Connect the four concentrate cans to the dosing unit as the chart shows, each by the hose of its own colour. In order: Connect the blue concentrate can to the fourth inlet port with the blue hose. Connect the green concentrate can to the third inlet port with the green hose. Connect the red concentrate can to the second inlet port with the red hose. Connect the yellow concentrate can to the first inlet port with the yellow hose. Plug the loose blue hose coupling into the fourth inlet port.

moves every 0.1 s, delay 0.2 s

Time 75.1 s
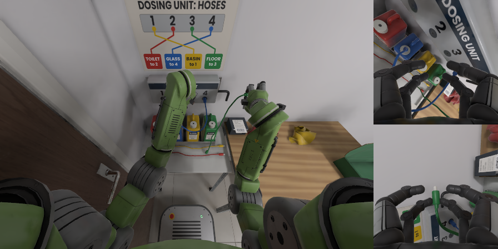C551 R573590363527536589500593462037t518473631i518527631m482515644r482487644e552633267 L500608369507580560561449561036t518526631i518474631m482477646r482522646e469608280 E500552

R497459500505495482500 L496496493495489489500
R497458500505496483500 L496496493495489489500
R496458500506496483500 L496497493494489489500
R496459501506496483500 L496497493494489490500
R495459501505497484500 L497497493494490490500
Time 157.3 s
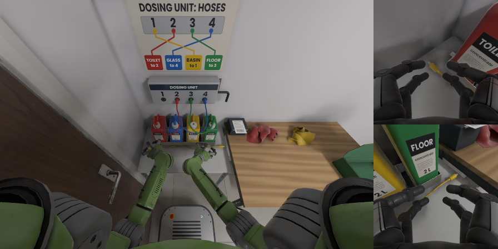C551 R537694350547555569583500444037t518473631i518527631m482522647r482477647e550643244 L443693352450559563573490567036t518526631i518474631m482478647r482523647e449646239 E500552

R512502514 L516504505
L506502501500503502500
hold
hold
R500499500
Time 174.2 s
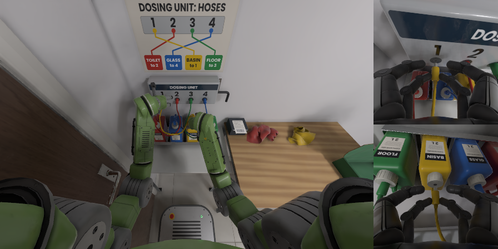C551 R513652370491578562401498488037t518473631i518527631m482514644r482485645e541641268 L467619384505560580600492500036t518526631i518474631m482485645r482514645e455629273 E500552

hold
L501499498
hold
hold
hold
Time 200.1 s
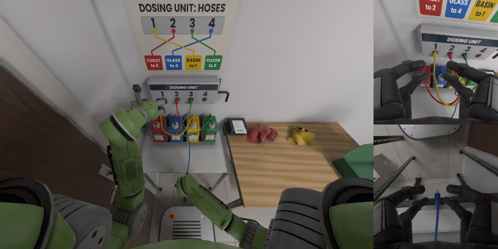C551 R501714301501596527400499509036t518474631i518527631m482523647r482477647e561649236 L465594350505549587600493499036t518526631i518474631m482477647r482523646e453628255 E500552

R500506513
R501503507
hold
hold
R501500499
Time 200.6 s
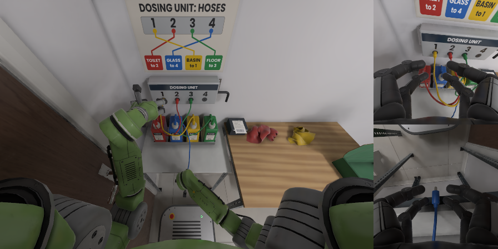C551 R500718307501596527400499509037t518474630i518527631m482523647r482477647e556650238 L465594350505549587600493499036t518526631i518474631m482477647r482523646e453628255 E500552

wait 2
R500501500499500501500
hold
R500501499
R500500499
hold
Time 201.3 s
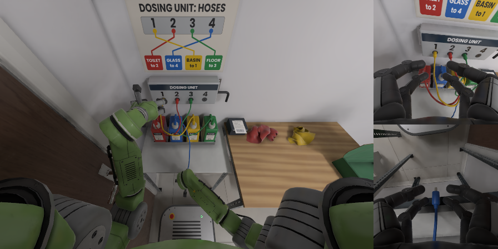C551 R500719307500596527400498509037t518474630i518527631m482523647r482477647e556650238 L465594350505549587600493499036t518526631i518474631m482477647r482523646e453628255 E500552

hold
Rm500487499r500513499
Rm500481493r500519493
Rm500481493r500519493
Rm500482492r500518492
Rm500482491r500518491
hold
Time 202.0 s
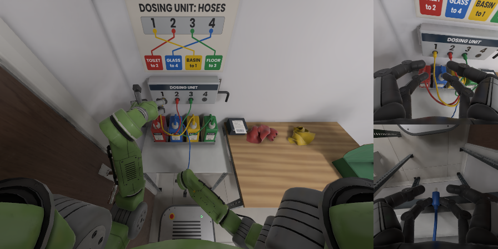C551 R500719307500596527400498509037t518474630i518527631m482514645r482486645e556650238 L465594350505549587600493499036t518526631i518474631m482477647r482523646e453628255 E500552

hold
hold
hold
hold
hold
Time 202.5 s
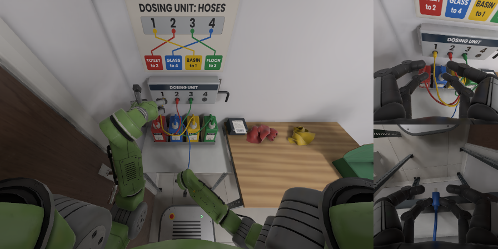C551 R500719307500596527400498509037t518474630i518527631m482514644r482486644e556650238 L465594350505549587600493499036t518526631i518474631m482477647r482523646e453628255 E500552

R502486500501498499500
R505472501501495498500
R511463505502490498500
R517463508503485496500
R521466510504482495500
R522471511504481494500
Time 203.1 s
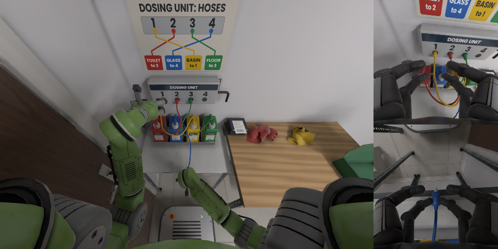C551 R503710308500596528400500501037t518474630i518527631m482514644r482486644e558649237 L466594350505549587600493499036t518526631i518474631m482477647r482523646e453628255 E500552

R523476510504481493500
R523478510504482493500
R523479509504482492500
R523479509505482492500
R522479508505482492500
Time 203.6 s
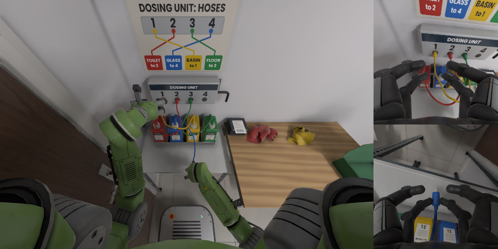C551 R514695314499594534405510469037t518474630i518527631m482514644r482486644e559647231 L465594350505549587600493499036t518526631i518474631m482477647r482523646e453628255 E500552

R521477508505483491500
R520475508506483491500
R519475508506483491500
R518474507506483490500
R516472507506483490500
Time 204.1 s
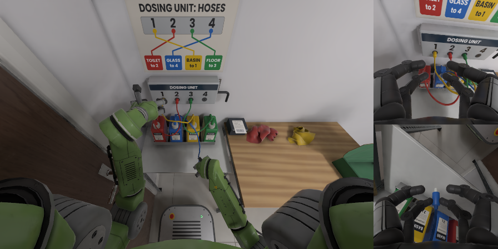C551 R525684319500591542422526443037t518474630i518527631m482514644r482486644e559646226 L465594350505549587600493499036t518526631i518474631m482477647r482523646e453628255 E500552

R516471506506484489500
R516470506506484489500
R515469506507484489500
R515468506507485489500
R514467504507485488500
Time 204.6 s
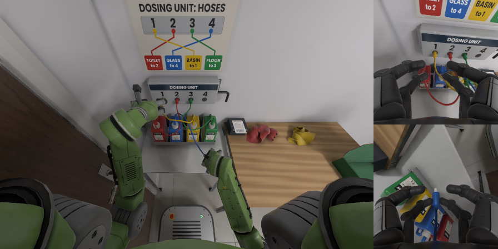C551 R534670322502586551448545427037t518474630i518527631m482514644r482487644e557644223 L465594350505549587600493499036t518526631i518474631m482477647r482523646e453628255 E500552

R513466504507485488500
R512467503507486488500
R511467502507486487500
R511468502507486487500
R510469502507487487500
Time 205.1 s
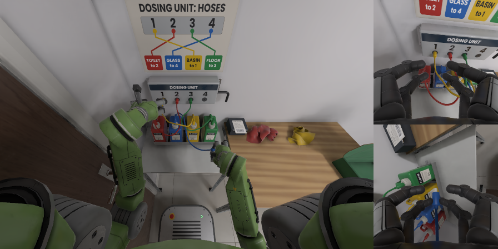C551 R541653325503579562480561423037t518474630i518527631m482514644r482487644e555642222 L465594350505549587600493499036t518526631i518474631m482477647r482523646e453628255 E500552

R508471503507487486500
R507472503506487486500
R506473504506487486500e498492500 Le500501500
R504475505506487486500
R503476506506488485500
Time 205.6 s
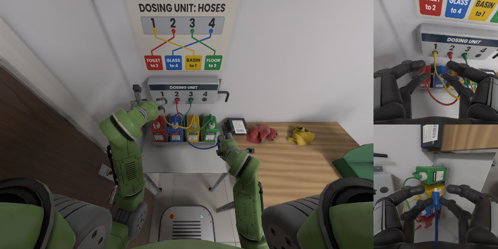C551 R546637327505570571514570430037t518474630i518527631m482514644r482487644e554640222 L465594350505549587600493499036t518526631i518474631m482477647r482523646e453628255 E500552

R502477506506488485500
R500477508506487485500
R498478510505487485500
R496480511505488485500
R494480513505488485500
